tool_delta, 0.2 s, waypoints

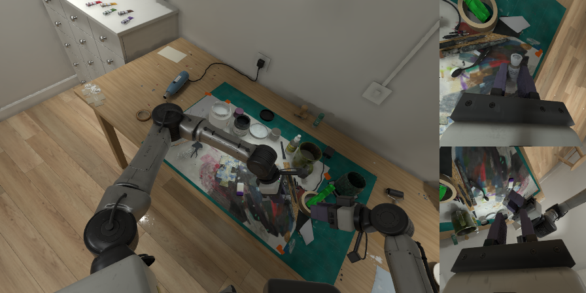R 363 603 230, -57 72 40, -81 -41 -42, 28. L 291 698 310, 54 79 -29, -38 -8 -92, 23. Base. Camera 1582, 10 81 58, 99 -13 0

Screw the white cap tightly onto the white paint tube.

R499500481500500500500 L492469501510496474496 B500500500
